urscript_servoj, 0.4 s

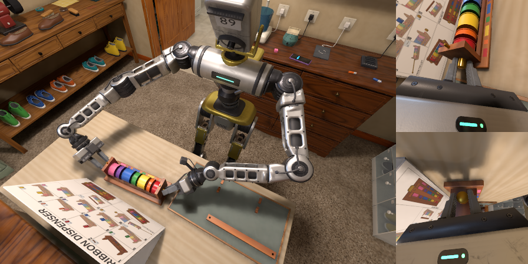R joints 65 43 -65 33 -60 87 62, 549 -340 47, 7 72 -69, -98 -9 -19, 27. L joints 64 30 -92 97 -158 27 -3, 518 -43 50, 56 -66 -50, -71 -7 -71, 21. Torso joints 445. Base. Camera 688 178 799, -53 -27 -81, -47 88 1
servoj([1.1423, 0.7459, -1.1324, 0.5725, -1.0541, 1.5254, 1.0852]) # right
rq_move(192) # right
servoj([1.1195, 0.5187, -1.6121, 1.6996, -2.7651, 0.4683, -0.0523]) # left
rq_move(206) # left
set_torso([0.445])
set_base([0.000, 0.000, 0.0000])

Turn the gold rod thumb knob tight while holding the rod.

servoj([1.0198, 0.8732, -1.0567, 0.8149, -0.9971, 1.3419, 1.0059]) # right
rq_move(157) # right
servoj([1.3908, 0.4705, -1.8595, 1.6133, -2.1659, 0.3430, -0.1766]) # left
rq_move(170) # left
set_base([0.000, 0.000, -0.0002])
